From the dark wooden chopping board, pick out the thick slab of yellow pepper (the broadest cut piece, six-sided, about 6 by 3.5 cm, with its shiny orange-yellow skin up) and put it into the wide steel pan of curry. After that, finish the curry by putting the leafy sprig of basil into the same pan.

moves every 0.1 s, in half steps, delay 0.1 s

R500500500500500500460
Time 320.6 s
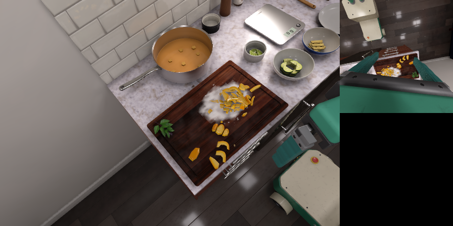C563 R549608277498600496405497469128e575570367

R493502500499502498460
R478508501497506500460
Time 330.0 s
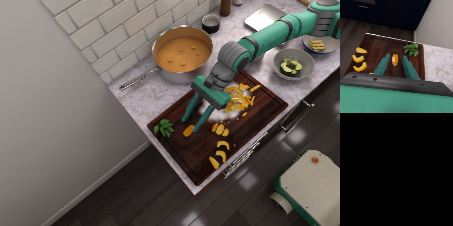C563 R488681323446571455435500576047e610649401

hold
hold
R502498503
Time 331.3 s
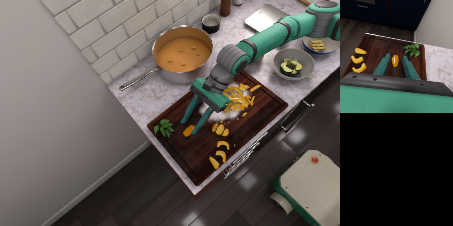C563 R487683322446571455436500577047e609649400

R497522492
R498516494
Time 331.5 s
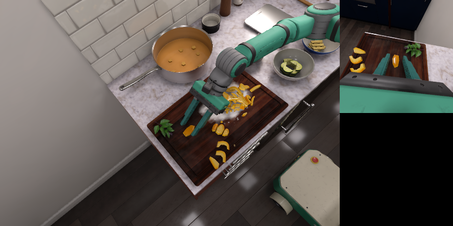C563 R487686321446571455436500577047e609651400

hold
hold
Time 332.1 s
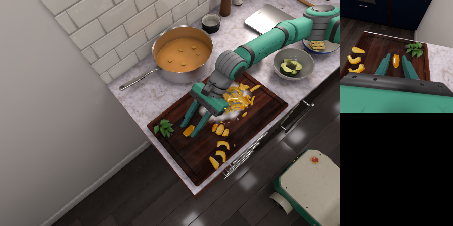C563 R487687321446571455436500577043e609652399

hold
R500498500500500500497
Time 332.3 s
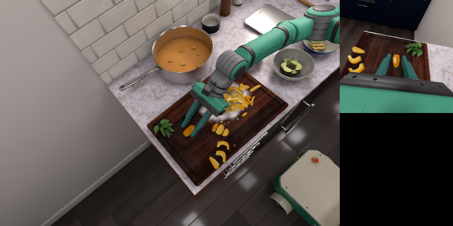C563 R487687321446571455436500577040e609652399

R499498498
R499500498500500500497
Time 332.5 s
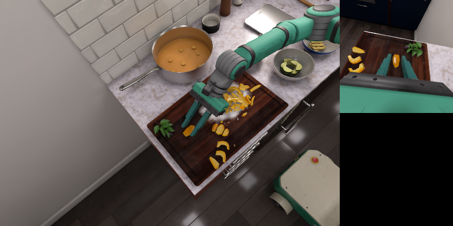C563 R487687320446571455436500577037e609652399

hold
R500500500500500500497
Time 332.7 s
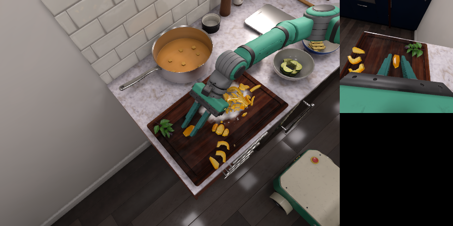C563 R486687320446571455436500577034e608652399

hold
R501500502500500500497
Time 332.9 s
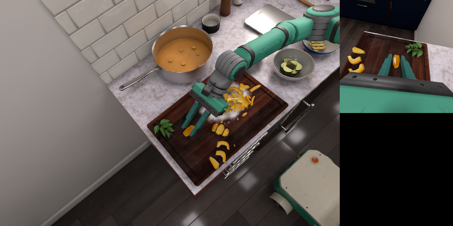C563 R486687320446571455436500577031e608652399

hold
R501500502500500500497
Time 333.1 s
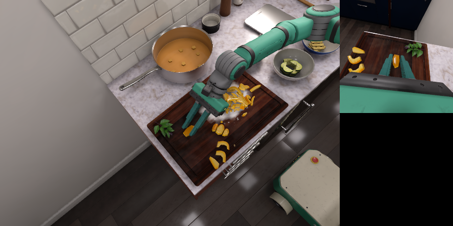C563 R486687320446571455436500577028e608652399

hold
R502498496500500500497
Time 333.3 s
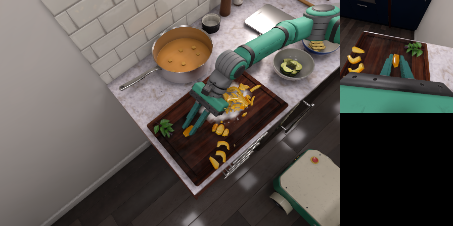C563 R487687320446571455435500576025e608652399

R500500500
R498500504500500500497
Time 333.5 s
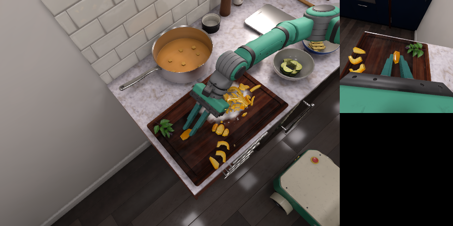C563 R487687320446571455435500576022e608652399

hold
R501500502500500500497
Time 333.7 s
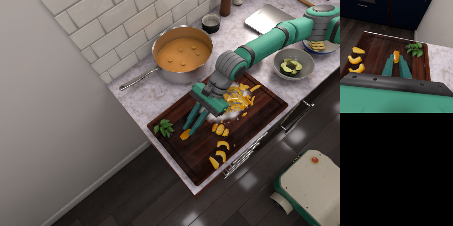C563 R486687320446571455436500576019e608652399

R500500500
R500500500500500500497
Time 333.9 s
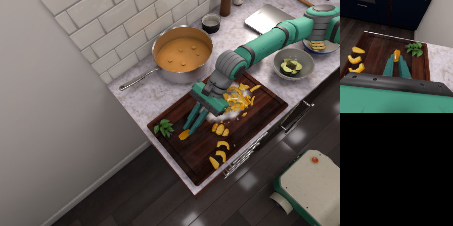C563 R487687321446571455436500576016e609652399

hold
R500500497
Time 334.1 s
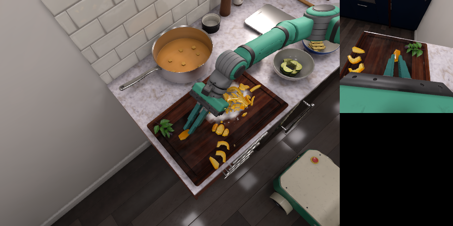C563 R487687321446571455436500577014e609652399

hold
hold
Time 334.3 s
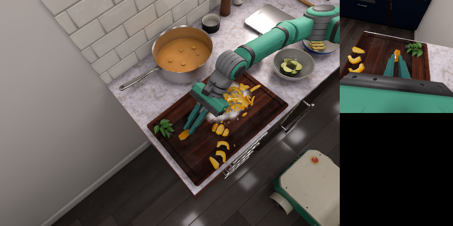C563 R487687320446571455436500576014e608652399

hold
R500500500
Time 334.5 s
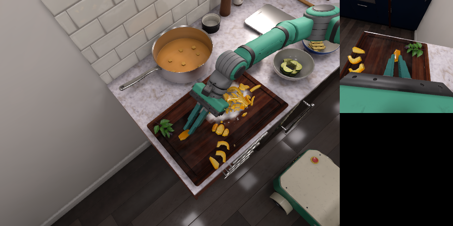C563 R486687320446571455435500576013e608652399

R501498502500500500534
R500498500
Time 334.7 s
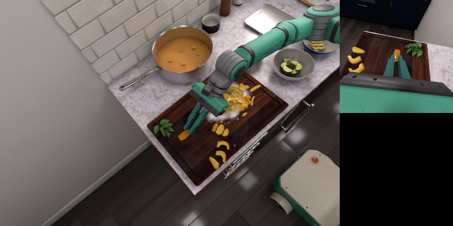C563 R487687321446571455436500577017e609652399

hold
hold
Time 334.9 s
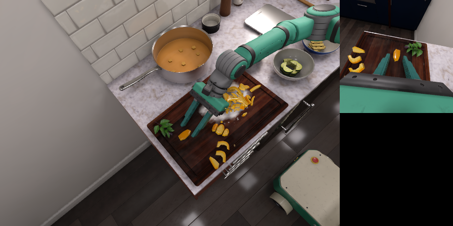C563 R487687321446571455436500576048e609652399

R499500498
R492502493
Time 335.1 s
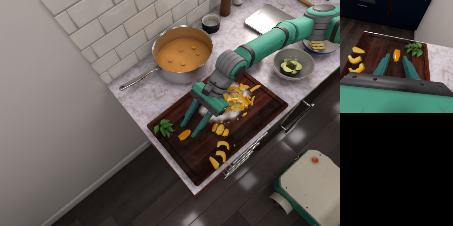C563 R487687320446571455436500576047e609652399

R487502490
R482502486
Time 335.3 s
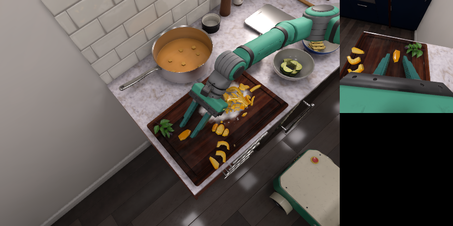C563 R485687320446571455435500576047e608652399

R481502484
R483502490
